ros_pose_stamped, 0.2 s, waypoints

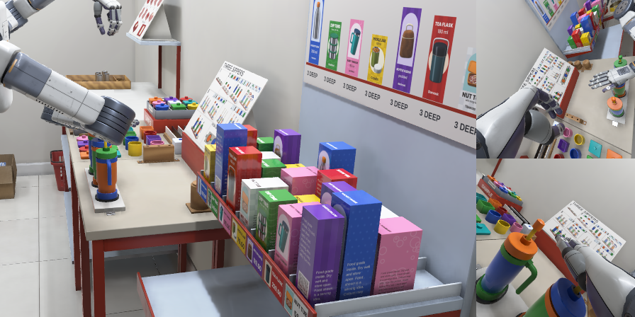R 401 125 986, 41 19 -89, 81 38 45, 29, tips 55 104 74, 26 143 97, 4 153 102, -18 145 97, -40 123 85. L 422 369 1312, 0 0 -100, -76 65 0, 15, tips 15 -32 124, 24 -62 125, 6 -62 125, -10 -40 66, -22 -39 60. Base. Camera 228 -1577 1471, 32 90 -29, 95 -32 5
right_pose: {position: {x: 0.4015, y: 0.1249, z: 0.9857}, orientation: {x: 0.522, y: 0.821, z: 0.194, w: 0.124}}
right_gripper: {position: 0.0293}
right_thumb: {thumb_x: 0.0553, thumb_y: 0.1041, thumb_z: 0.0741}
right_index: {index_x: 0.0263, index_y: 0.1434, index_z: 0.0971}
right_middle: {middle_x: 0.0044, middle_y: 0.1534, middle_z: 0.1022}
right_ring: {ring_x: -0.0180, ring_y: 0.1451, ring_z: 0.0975}
right_little: {little_x: -0.0402, little_y: 0.1226, little_z: 0.0852}
left_pose: {position: {x: 0.4216, y: 0.3686, z: 1.3119}, orientation: {x: 0.419, y: -0.908, z: 0.001, w: 0.002}}
left_gripper: {position: 0.0154}
left_thumb: {thumb_x: 0.0153, thumb_y: -0.0317, thumb_z: 0.1241}
left_index: {index_x: 0.0235, index_y: -0.0620, index_z: 0.1255}
left_middle: {middle_x: 0.0063, middle_y: -0.0621, middle_z: 0.1253}
left_ring: {ring_x: -0.0102, ring_y: -0.0402, ring_z: 0.0660}
left_little: {little_x: -0.0216, little_y: -0.0393, little_z: 0.0598}
base: {forward: 0.0000, left: 0.0000, turn_left: 0.000}

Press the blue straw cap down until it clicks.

right_pose: {position: {x: 0.4035, y: 0.1246, z: 0.9738}, orientation: {x: 0.523, y: 0.819, z: 0.200, w: 0.125}}
right_gripper: {position: 0.0299}
right_thumb: {thumb_x: 0.0553, thumb_y: 0.1040, thumb_z: 0.0742}
right_ring: {ring_x: -0.0180, ring_y: 0.1444, ring_z: 0.0970}
right_little: {little_x: -0.0402, little_y: 0.1227, little_z: 0.0851}
left_pose: {position: {x: 0.4240, y: 0.3693, z: 1.3114}, orientation: {x: 0.419, y: -0.908, z: 0.001, w: 0.003}}
left_thumb: {thumb_x: 0.0153, thumb_y: -0.0316, thumb_z: 0.1241}
left_middle: {middle_x: 0.0063, middle_y: -0.0624, middle_z: 0.1254}
left_ring: {ring_x: -0.0102, ring_y: -0.0404, ring_z: 0.0654}
left_little: {little_x: -0.0214, little_y: -0.0393, little_z: 0.0599}
